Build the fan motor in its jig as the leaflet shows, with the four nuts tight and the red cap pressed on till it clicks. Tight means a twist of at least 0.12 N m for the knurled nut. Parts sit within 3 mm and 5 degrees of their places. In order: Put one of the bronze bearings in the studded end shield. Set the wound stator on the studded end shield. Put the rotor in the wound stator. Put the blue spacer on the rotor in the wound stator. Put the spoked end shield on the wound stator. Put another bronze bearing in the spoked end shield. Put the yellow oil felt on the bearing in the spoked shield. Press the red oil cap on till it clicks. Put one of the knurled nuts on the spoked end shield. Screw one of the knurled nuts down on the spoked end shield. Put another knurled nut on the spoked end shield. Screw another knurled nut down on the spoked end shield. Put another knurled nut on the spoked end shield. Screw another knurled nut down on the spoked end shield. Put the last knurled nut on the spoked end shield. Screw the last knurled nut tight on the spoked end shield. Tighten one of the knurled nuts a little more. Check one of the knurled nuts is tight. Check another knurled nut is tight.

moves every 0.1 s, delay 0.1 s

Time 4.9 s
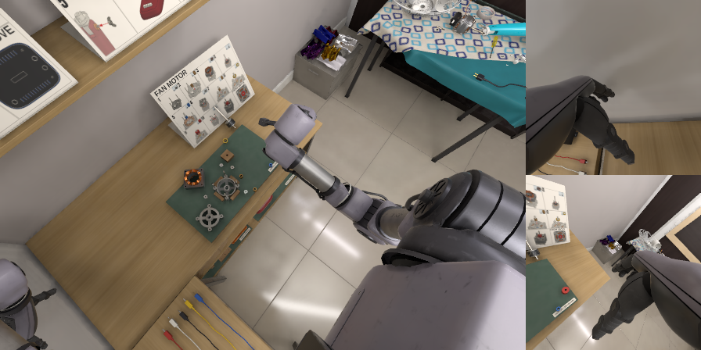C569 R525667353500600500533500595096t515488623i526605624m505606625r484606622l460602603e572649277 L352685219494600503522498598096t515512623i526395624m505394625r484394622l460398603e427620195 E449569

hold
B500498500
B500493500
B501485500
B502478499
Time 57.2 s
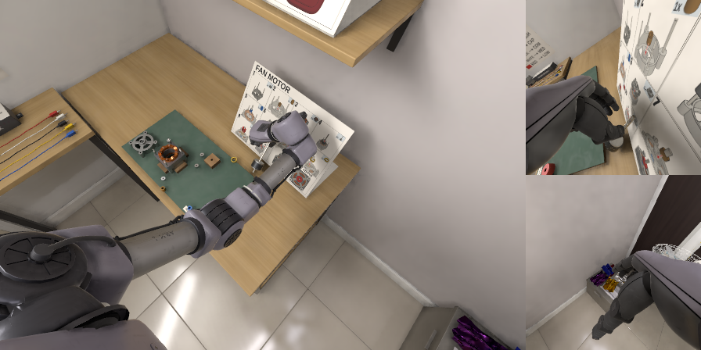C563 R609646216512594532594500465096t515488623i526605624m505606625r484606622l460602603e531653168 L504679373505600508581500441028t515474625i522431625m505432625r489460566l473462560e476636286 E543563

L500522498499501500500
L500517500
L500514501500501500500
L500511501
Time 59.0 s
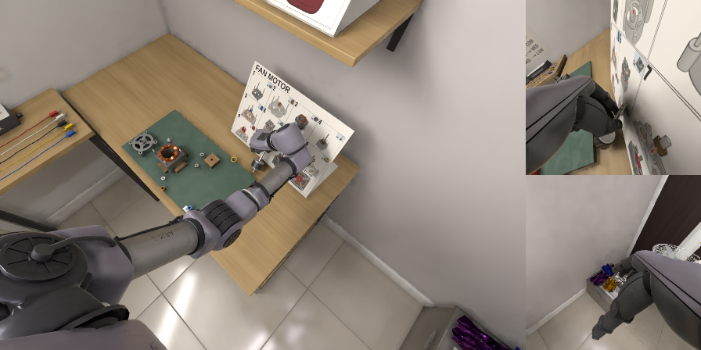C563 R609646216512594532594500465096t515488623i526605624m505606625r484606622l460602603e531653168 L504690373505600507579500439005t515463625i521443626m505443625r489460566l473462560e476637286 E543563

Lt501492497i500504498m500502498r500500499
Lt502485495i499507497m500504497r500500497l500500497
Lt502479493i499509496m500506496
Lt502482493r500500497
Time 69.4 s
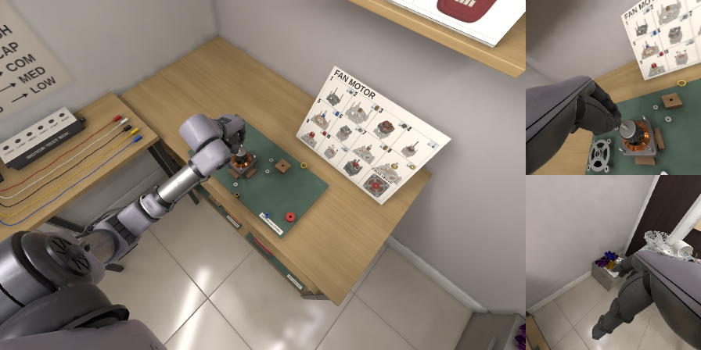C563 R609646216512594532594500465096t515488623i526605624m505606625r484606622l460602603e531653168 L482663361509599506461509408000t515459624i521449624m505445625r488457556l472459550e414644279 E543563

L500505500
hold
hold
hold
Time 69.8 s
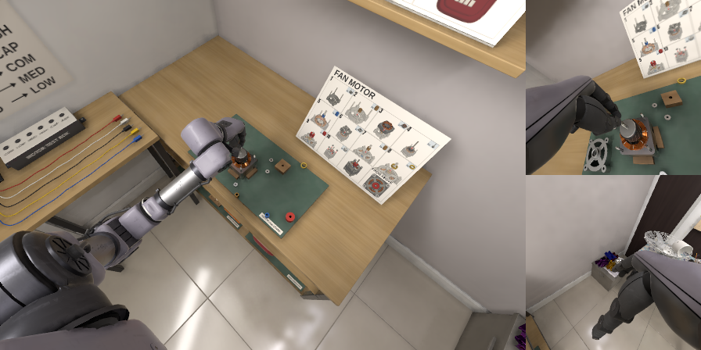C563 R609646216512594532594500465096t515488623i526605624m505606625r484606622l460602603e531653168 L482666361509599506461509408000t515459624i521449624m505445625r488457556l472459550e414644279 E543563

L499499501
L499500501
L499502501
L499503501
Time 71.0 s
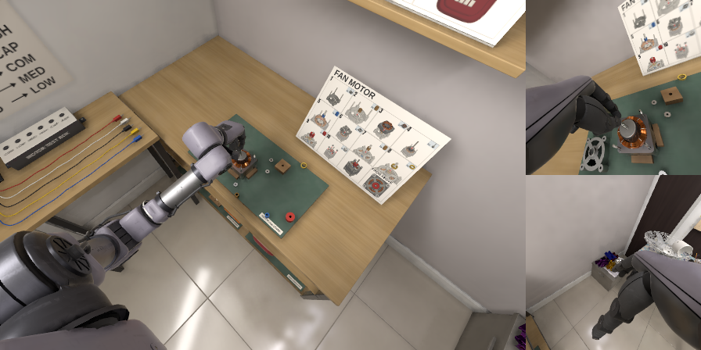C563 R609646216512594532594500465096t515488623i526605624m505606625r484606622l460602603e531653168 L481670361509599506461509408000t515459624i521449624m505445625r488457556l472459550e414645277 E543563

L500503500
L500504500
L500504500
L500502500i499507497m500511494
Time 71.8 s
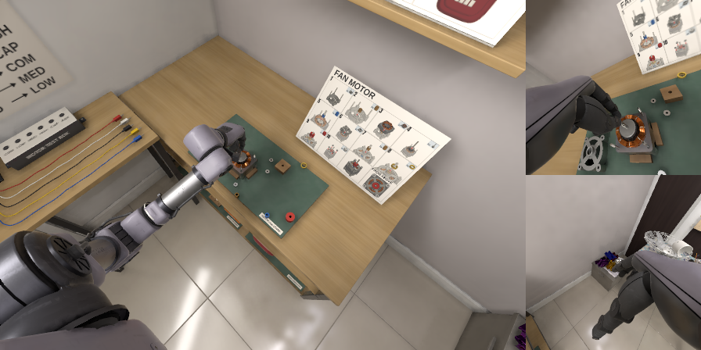C563 R609646216512594532594500465096t515488623i526605624m505606625r484606622l460602603e531653168 L481672361509599506461509408000t515459624i521450624m505445625r488457556l472459550e415645276 E543563

L501503500
L501503500
hold
hold
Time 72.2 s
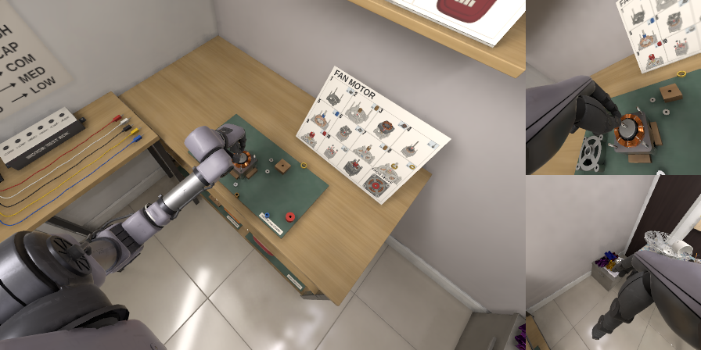C563 R609646216512594532594500465096t515488623i526605624m505606625r484606622l460602603e531653168 L481674361509599506461509408000t515459624i521450624m505445625r488457556l472459550e416646275 E543563

hold
L500501500
L500502500
L500503500
L500503500
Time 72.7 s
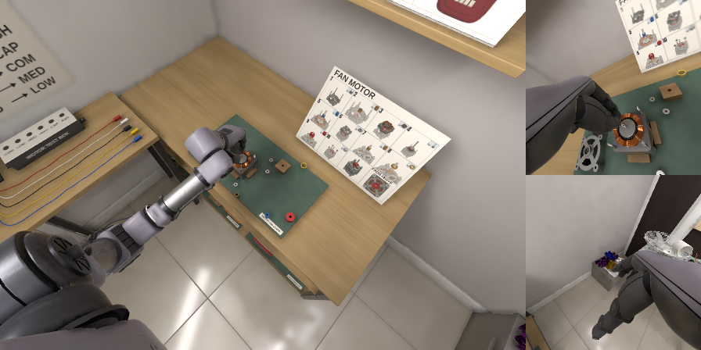C563 R609646216512594532594500465096t515488623i526605624m505606625r484606622l460602603e531653168 L481675361509599506461509408000t515459624i521450624m505445625r488457556l472459550e416646275 E543563

L500503500
L500503500
hold
hold
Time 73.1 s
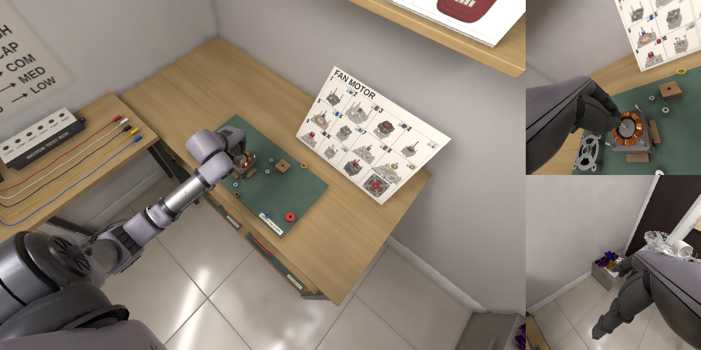C563 R609646216512594532594500465096t515488623i526605624m505606625r484606622l460602603e531653168 L481677361509599506461509408000t515459624i521450624m505445625r488457556l472459550e416646274 E543563

hold
L500501500
L500502500
hold
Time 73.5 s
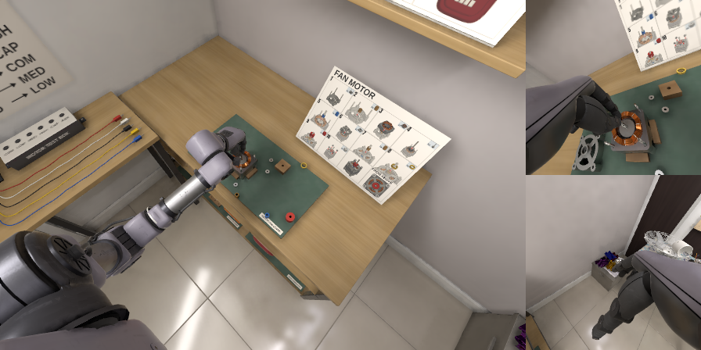C563 R609646216512594532594500465096t515488623i526605624m505606625r484606622l460602603e531653168 L481677361509599506461509408000t515459624i521450624m505445625r488457556l472459550e416646274 E543563

hold
L500501500t500494498i500503499m500505497
Lt500501500i500501500m500501500
L500501500i500499500m500499500
Lt500501500
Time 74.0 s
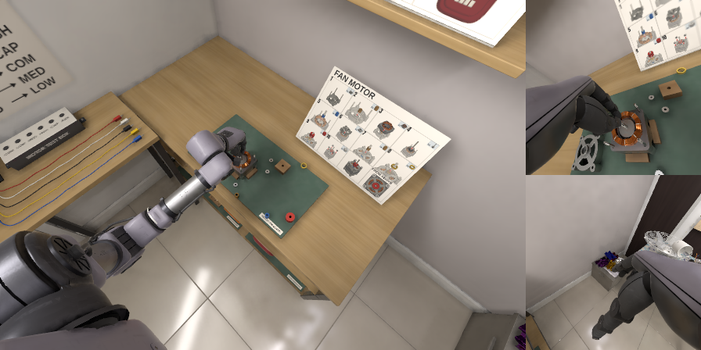C563 R609646216512594532594500465096t515488623i526605624m505606625r484606622l460602603e531653168 L481677361509599506461509408000t515461624i521449624m505444625r488457556l472459550e416647274 E543563

Li500498500m500499500
Lt500501500i500498500m500499500
Lt500505500i501493500m500495500
Lt500509500i501487501m500490500r500502505l500501504
Lt500510500i502482501m500487500r500501505l501503505
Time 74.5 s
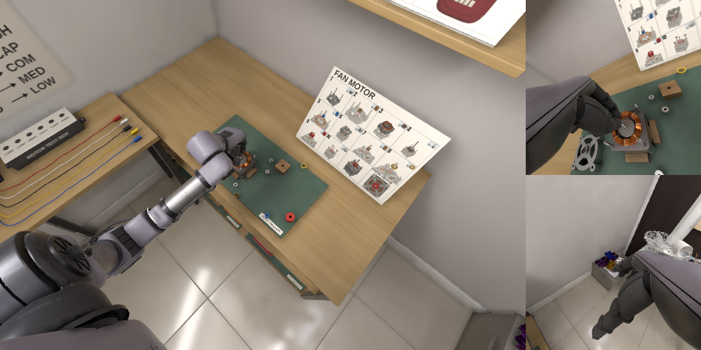C563 R609646216512594532594500465096t515488623i526605624m505606625r484606622l460602603e531653168 L481678361509599506461509408006t515464624i521446624m505440625r488457556l472459551e416646274 E543563

Li501488501m500492500r500501505l501502506
Li500497500m500499500r500501505l500501505
Lm500503500r500501505l500500504
Li500502500
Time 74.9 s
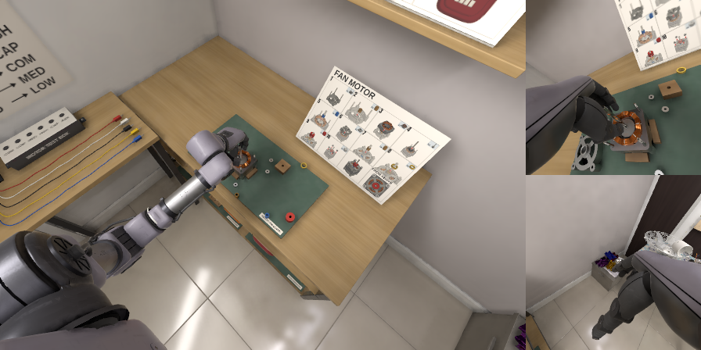C563 R609646216512594532594500465096t515488623i526605624m505606625r484606622l460602603e531653168 L481678361509599506461509408025t515472624i522432625m505431625r489460563l473462558e416646274 E543563

hold
hold
L500491500
L500482500
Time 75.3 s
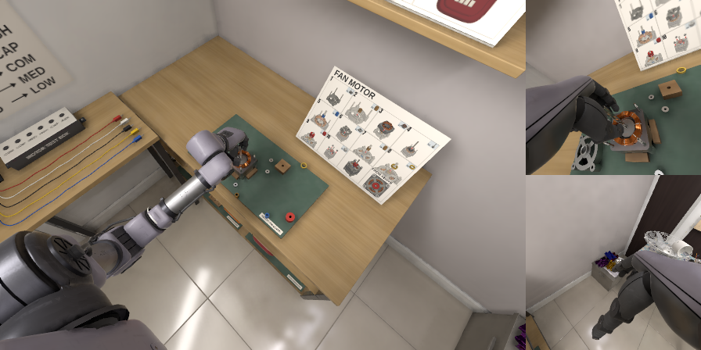C563 R609646216512594532594500465096t515488623i526605624m505606625r484606622l460602603e531653168 L481676361509599506461509408024t514472624i522433625m505433625r489460566l473462559e416646274 E543563

L500473500
L500469500
L500478500
hold
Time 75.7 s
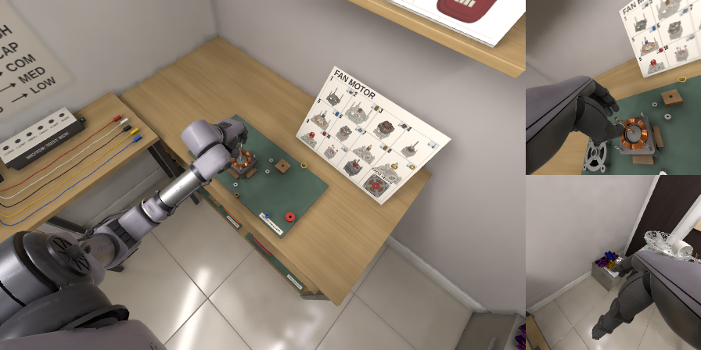C563 R609646216512594532594500465096t515488623i526605624m505606625r484606622l460602603e531653168 L481665361509599506461509408024t514472624i522433625m505433625r489460566l473462559e414644279 E543563

hold
hold
hold
Lt500505501i500495502m500504498
Lt500516502i501482503m500516486
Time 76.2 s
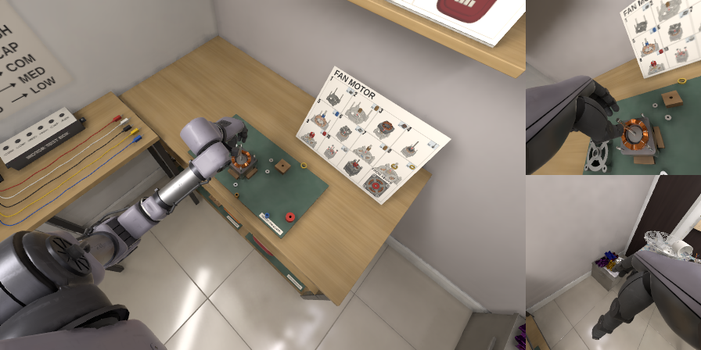C563 R609646216512594532594500465096t515488623i526605624m505606625r484606622l460602603e531653168 L481665361509599506461509408025t514473624i522432626m505434625r489460566l473462559e414644279 E543563

Lt500530501i502472502m500521469
Lt501533498i503470498m500517459
Lt501524496i502480496m500508469
Lm500500483
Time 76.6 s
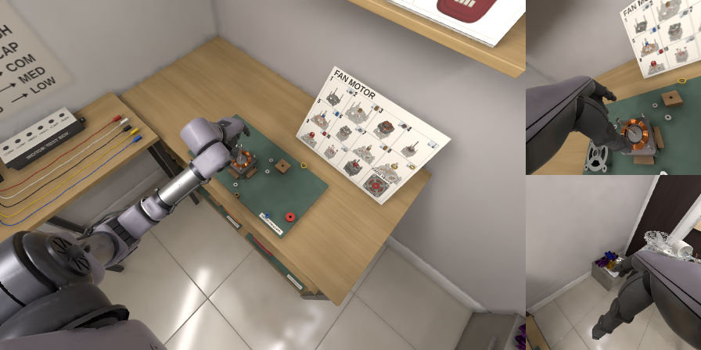C563 R609646216512594532594500465096t515488623i526605624m505606625r484606622l460602603e531653168 L481665361509599506461509408061t515504625i525401626m505457587r489460566l473462559e414644279 E543563

Lt500505499m500500492
hold
hold
Lm500500499
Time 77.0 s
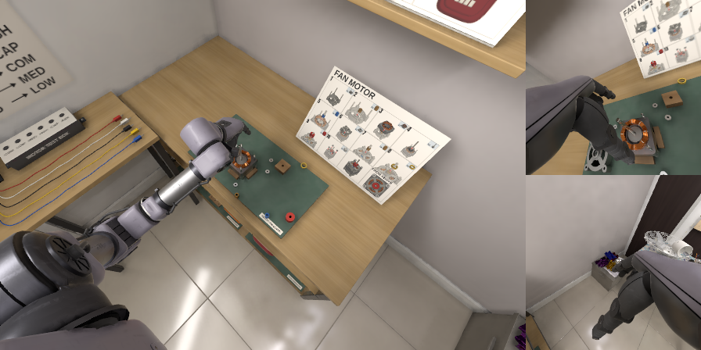C563 R609646216512594532594500465096t515488623i526605624m505606625r484606622l460602603e531653168 L481665361509599506461509408069t515512623i525399626m505457574r489460566l473462559e414644279 E543563

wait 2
L508500481497501497500t500492502i500501500
L516500462494503494500t500488502i500505500
L519501455493503494500t500486501i499507500
L520501455493503494500t500489500i500505499
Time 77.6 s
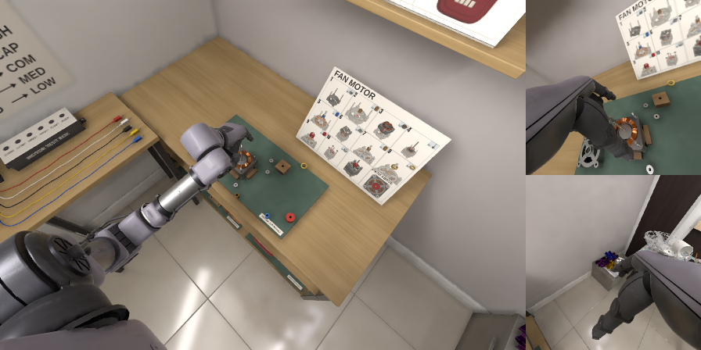C563 R609646216512594532594500465096t515488623i526605624m505606625r484606622l460602603e531653168 L486665350515599500459506409057t515503625i525405628m505457574r489460566l473462559e417648270 E543563

L520502457493503493500t500491499i500503498
L518505458492504493500t500491500i500504499
L516513462492504494500t500490500i500507500
L513521470492504494500t500489500i499509500
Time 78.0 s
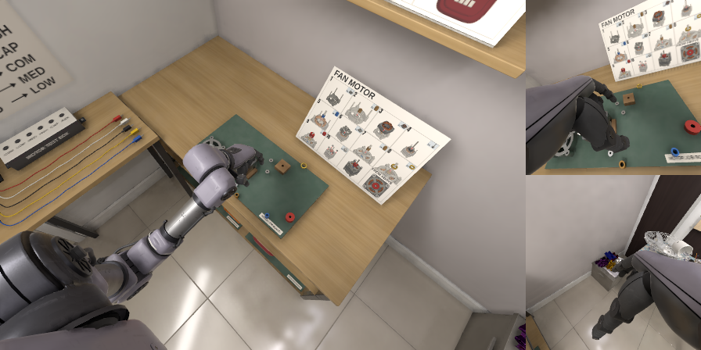C563 R609646216512594532594500465096t515488623i526605624m505606625r484606622l460602603e531653168 L495667331524596489455501411042t515491624i524411626m505457574r489460566l473462559e424652255 E543563

L511532476491504494500t500490500i499510500
L508541481491504495500t500492500i499510500
L507545484491504495500t500493500i499510500
L506543486492503495500t500494500i499510500
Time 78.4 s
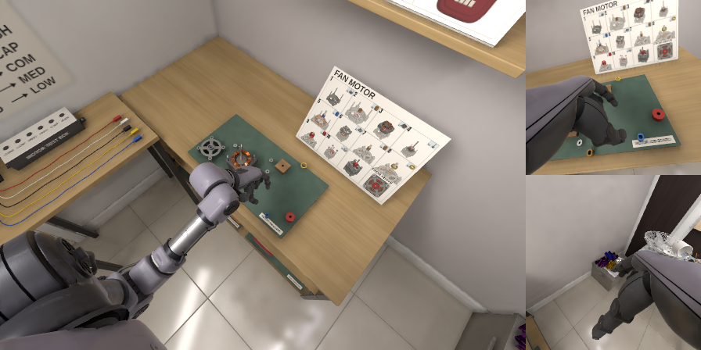C563 R609646216512594532594500465096t515488623i526605624m505606625r484606622l460602603e531653168 L499679321530593477450494413026t515480625i523422626m505457574r489460566l473462559e424652248 E543563

L503527492495502497500t500498500
hold
Lt500495499i499507498m500500499
Lt500499500i500502500m500499500
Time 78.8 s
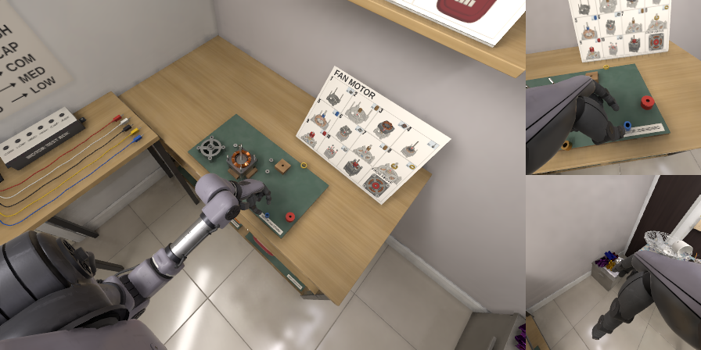C563 R609646216512594532594500465096t515488623i526605624m505606625r484606622l460602603e531653168 L501691317533589469447490416017t515476625i522432626m505457574r489460566l473462559e423652247 E543563

L501502499t500498499i500504499m500499500
L502509497t499501500i500498500m500500501
L504516494
L504517493
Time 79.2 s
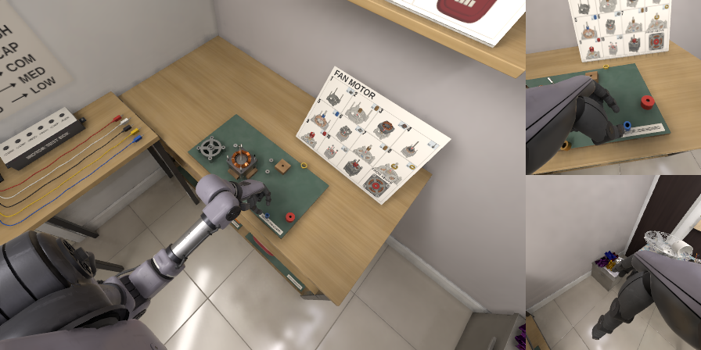C563 R609646216512594532594500465096t515488623i526605624m505606625r484606622l460602603e531653168 L501694316533589469447490416013t515474624i522435625m505456574r489460566l473462559e424652245 E543563

L504514494
L504511496
L504509498
L502506499
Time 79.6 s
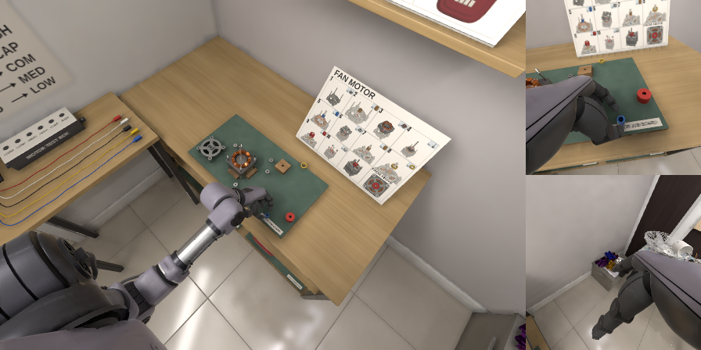C563 R609646216512594532594500465096t515488623i526605624m505606625r484606622l460602603e531653168 L503699314533589469447490416014t515474624i522433625m505456575r489460566l473462559e427652242 E543563

L500502499
hold
hold
Lt500499500
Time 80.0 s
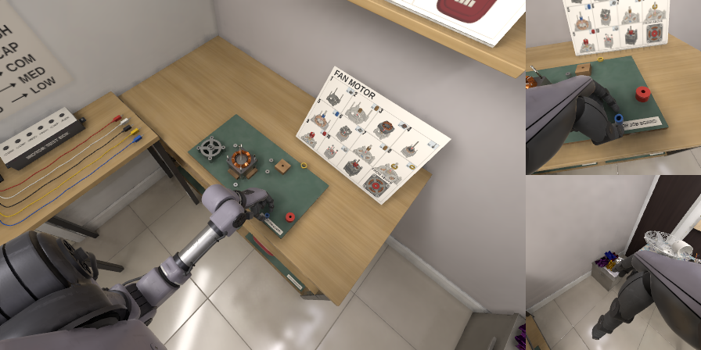C563 R609646216512594532594500465096t515488623i526605624m505606625r484606622l460602603e531653168 L503701314533589469447490416014t515474624i522433625m505456575r489460566l473462559e428652242 E543563

Lt501495500i500503500
hold
Lt500496500i499503500
Lt500497500i500503500
Lt500497500i500503500
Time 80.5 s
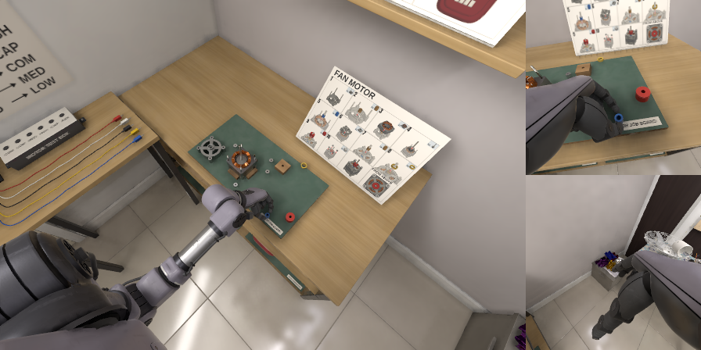C563 R609646216512594532594500465096t515488623i526605624m505606625r484606622l460602603e531653168 L503701314533589469447490416008t515469624i522437625m505456575r489460566l473462559e428652242 E543563

Lt500497500i500503500
Lt500497500i500503500
L500499500t500499500i500504500
L500494500t500497499i500502499m500500499
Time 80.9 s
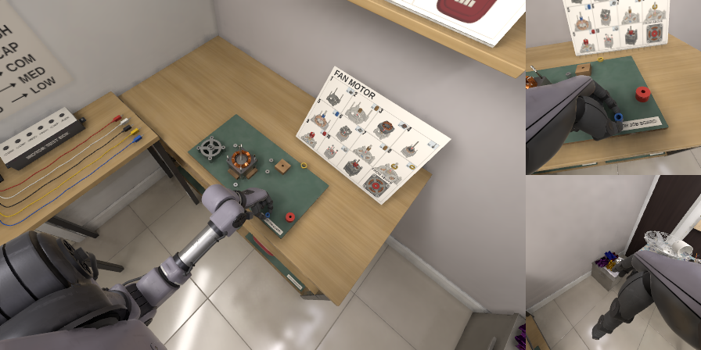C563 R609646216512594532594500465096t515488623i526605624m505606625r484606622l460602603e531653168 L503700314533589469447490416004t515467624i522439626m505456575r489460566l473462559e428652242 E543563

L500488500i500503499m500500497r500500498l500500498
L500482500t501494499i500504499r500500497
L500478500t501495499m500500497l500500497
L500485500m500500497r500500497
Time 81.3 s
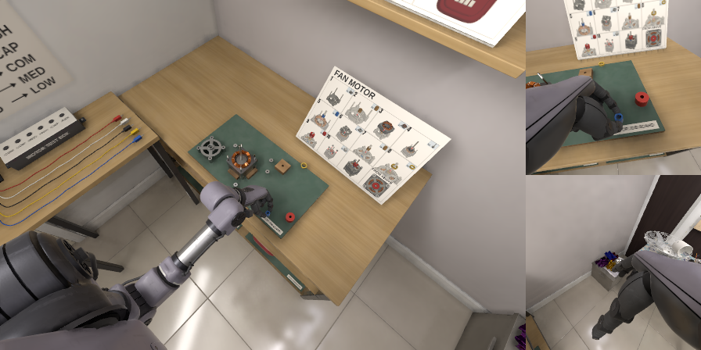C563 R609646216512594532594500465096t515488623i526605624m505606625r484606622l460602603e531653168 L503693314533589469447490416003t515466624i522440626m505456572r489460563l473462557e427652242 E543563

Lt501496499m500500497l500500498
Lr500499498
L500500500
L500496501500499500500
L497478506500496500500
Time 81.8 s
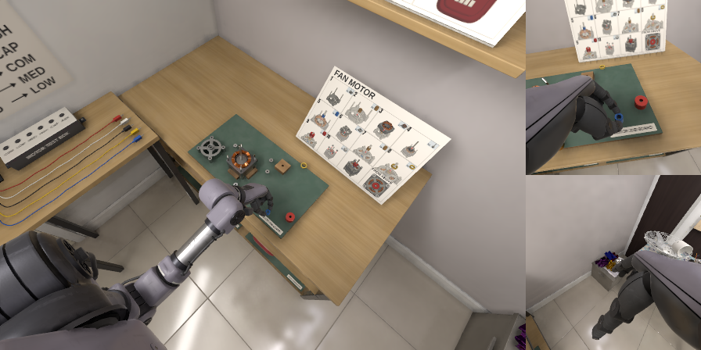C563 R609646216512594532594500465096t515488623i526605624m505606625r484606622l460602603e531653168 L503692314533589469447490416003t515466624i522440626m505456569r488459561l473462555e427652242 E543563

L494459511500493500500
L492450514500492500500
L491448515500492500500i500505498m500500499l500499499
L490453517500492500500t501494499i499506498r500500499
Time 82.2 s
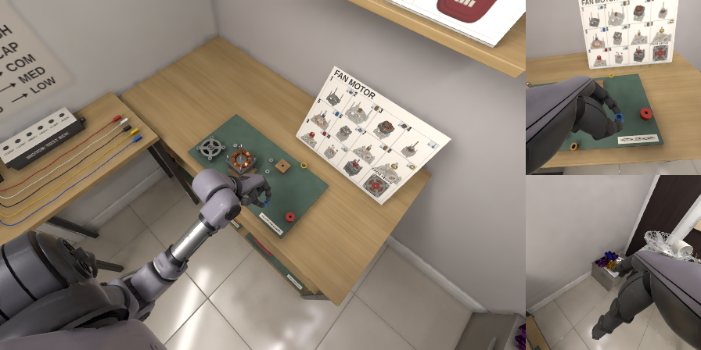C563 R609646216512594532594500465096t515488623i526605624m505606625r484606622l460602603e531653168 L501677318536589472455490411003t515466624i522440626m505456569r488459561l473462555e425652246 E543563

L489459520499493500500m500500498
L485469526499493500500l500500499
L481479534500492500500r500500499
L477489540500492500500
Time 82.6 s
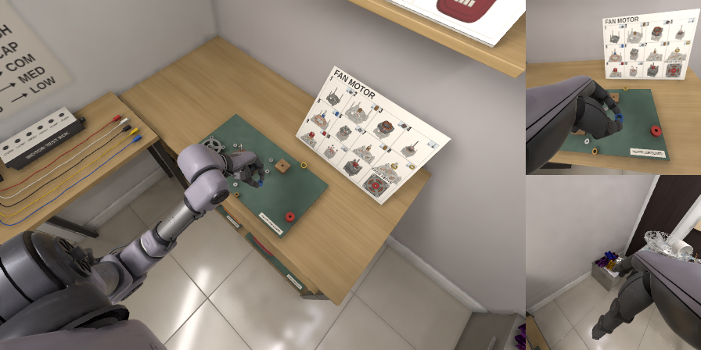C563 R609646216512594532594500465096t515488623i526605624m505606625r484606622l460602603e531653168 L495658329539589477467490406002t515465625i522440625m505456567r488459560l473461554e412647268 E543563

L475496545500492500500
L475500546500492500500
L474500546500492500500
L474500546501492499500
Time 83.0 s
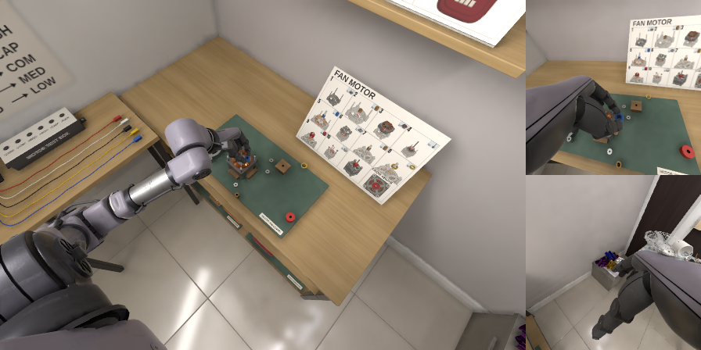C563 R609646216511594532594500465096t515488623i526605624m505606625r484606622l460602603e532653168 L484656349541589481479489403002t515465625i522440625m505456567r488459559l473461554e392628288 E543563

L475500543501492500500
L484500527500494500500
hold
hold
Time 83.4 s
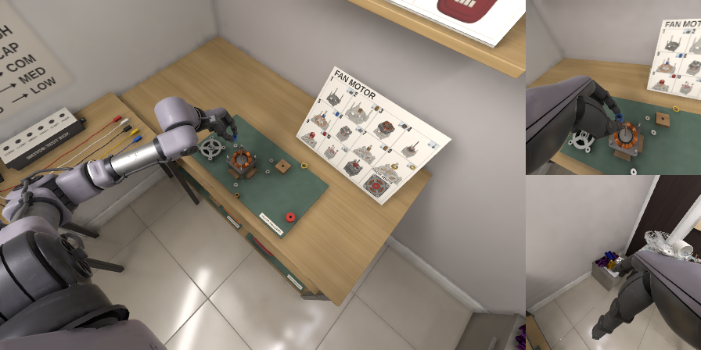C563 R609646216511594532594500465096t515488623i526605624m505606625r484606622l460602603e532653168 L476656363543589485488490401002t515465625i522440625m505456567r488459559l473461554e387618294 E543563

hold
hold
hold
L504507499
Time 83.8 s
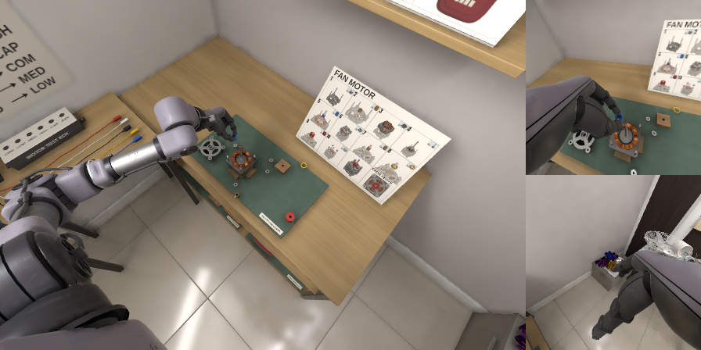C563 R609646216512594532594500465096t515488623i526605624m505606625r484606622l460602603e531653168 L476656363543589486488490401002t515465625i522440625m505456567r488459559l473461554e387619294 E543563

L507514498
L509517497
L508516497
L504514499
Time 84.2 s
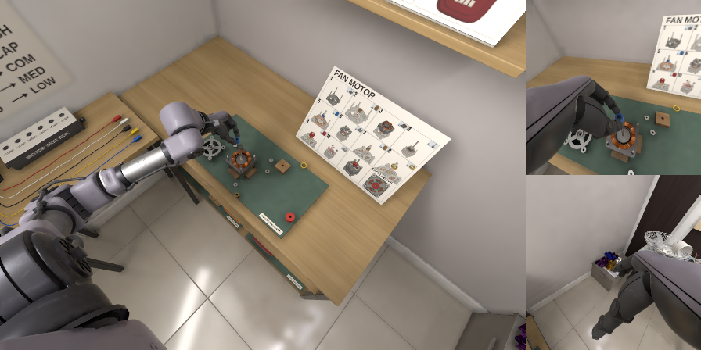C563 R609646216512594532594500465096t515488623i526605624m505606625r484606622l460602603e531653168 L479662363543589485488490401002t515465625i522440625m505456567r488459559l473461554e395629289 E543563

L501512500
L500512500
L500513500
L500515500
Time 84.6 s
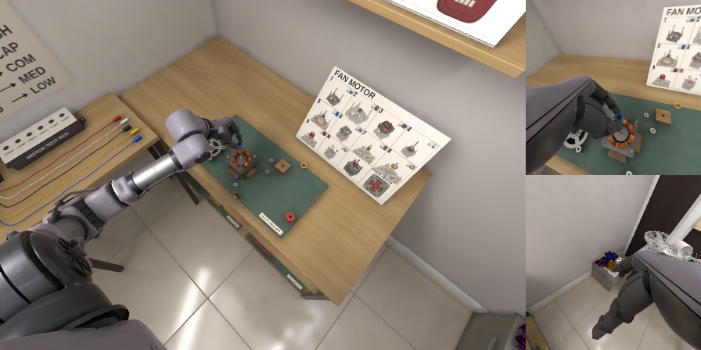C563 R609646216512594532594500465096t515488623i526605624m505606625r484606622l460602603e531653168 L480667362543589485488490401002t515465625i522440625m505456567r488459559l473461554e398633286 E543563

L499518500
L499519500
L499519500
L500519500
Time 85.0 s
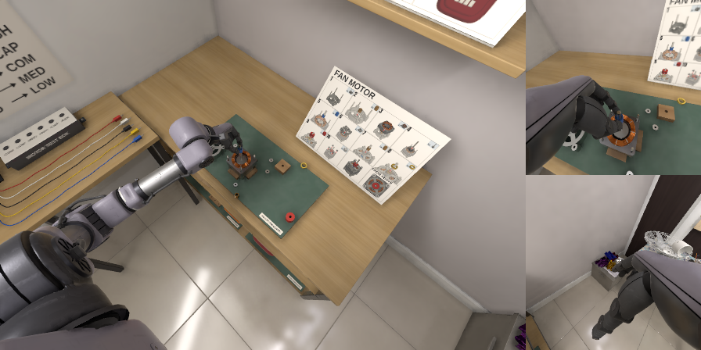C563 R609646216512594532594500465096t515488623i526605624m505606625r484606622l460602603e531653168 L479675362543589485488490401002t515465625i522440625m505456567r488459559l473461554e401637282 E543563

L500518500
L500518500
L499517500
L500514500
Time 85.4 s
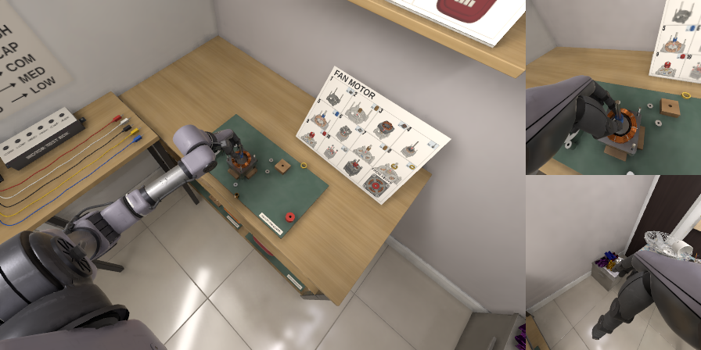C563 R609646216512594532594500465096t515488623i526605624m505606625r484606622l460602603e531653168 L479683362543589485488490401002t515465625i522440625m505456567r488459559l473461554e405640279 E543563

L500510500
L500505500
hold
hold
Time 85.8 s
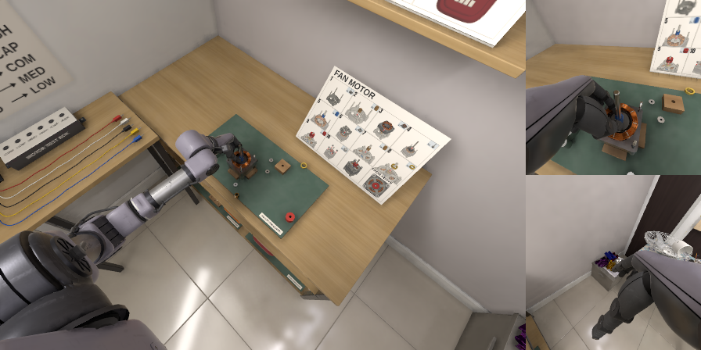C563 R609646216512594532594500465096t515488623i526605624m505606625r484606622l460602603e531653168 L479687362543589486488490401002t515465625i522440625m505456567r488459559l473461554e406641278 E543563

Lt501497499i500503499
Lt499500500i500500501
Lt500501500i500499500
hold
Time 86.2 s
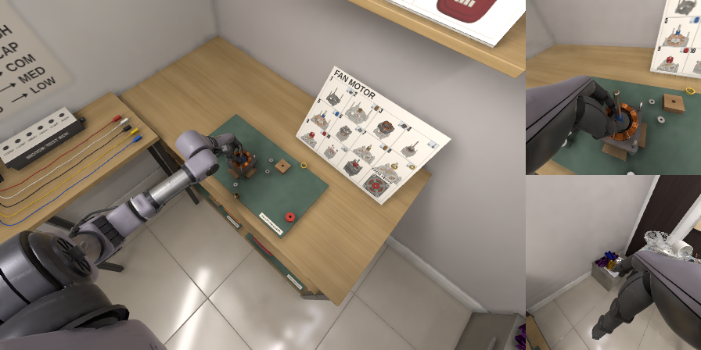C563 R609646216512594532594500465096t515488623i526605624m505606625r484606622l460602603e531653168 L479687362543589486488490401004t514466625i522439626m505456567r488459559l473461554e406641278 E543563

Lt500501500i500499499
Lt500501500
Lt500504500i500496500
Lt500505500i500497500m500500502r500500501l500500501
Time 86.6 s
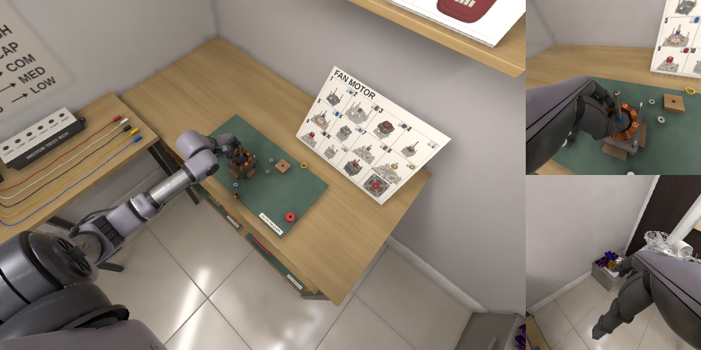C563 R609646216512594532594500465096t515488623i526605624m505606625r484606622l460602603e531653168 L479687362543589486488490401006t514468625i522437625m505456567r488459559l473461554e406641278 E543563

Lm500500504r500501504l500501503
Lt500503500i500501500
Lt500503500
Lm500500501l500500501
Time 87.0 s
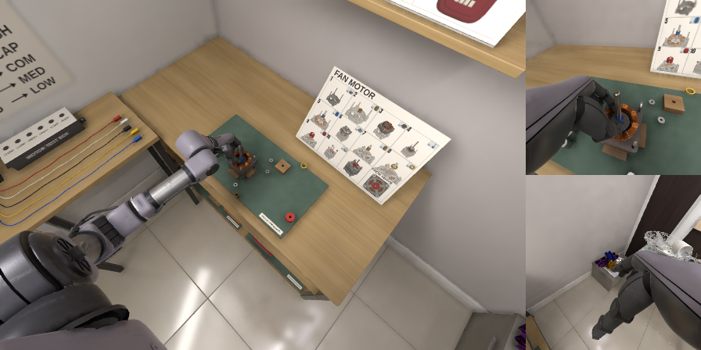C563 R609646216512594532594500465096t515488623i526605624m505606625r484606622l460602603e531653168 L479687362543589486488490401009t515471624i522437625m505456571r489460563l473462557e406641278 E543563

Lt500503500
hold
Li500499500
hold
Lt499503501
L499501499
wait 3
L500490499
L500478499t498504500
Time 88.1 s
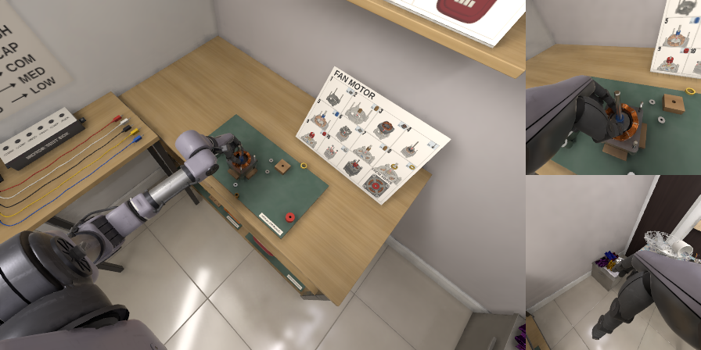C563 R609646216512594532594500465096t515488623i526605624m505606625r484606622l460602603e531653168 L479686362543589485488490401010t515471624i522436625m505456571r489460563l473462557e405640279 E543563

L500467500t500501500m500500501r500500501l500500501
L499461501i500498500m500500502r500500502
L496461503500502500500t501503500i501495500m500500503r500500502l500500502
L490468507500504500500t501507500i501491500r500500502
